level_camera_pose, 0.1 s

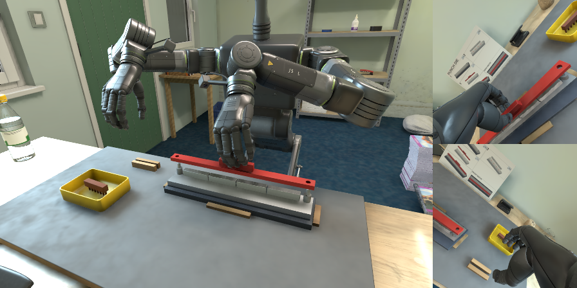R -225 220 619, 2 100 -2, -36 -1 -93, 60, tips 15 9 124, 22 84 125, 4 84 125, -13 84 122, -27 87 109. L 29 274 486, 16 98 -13, 46 4 89, 8, tips 15 -34 124, 21 -57 125, 5 -57 125, -12 -53 122, -27 -53 109. Base. Camera 1190, -2 43 90, 100 4 0
R444555405502600498464499407060t500500500i500500500m500500500r500500500l500500500 L507569372516598487546504589008t500500500i500500500m500500500r500500500l500500500 B500500500

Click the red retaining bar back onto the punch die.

Ri500499500r500499500 L508568371516598487546504589000t501489497i499507498m499505498l499499500
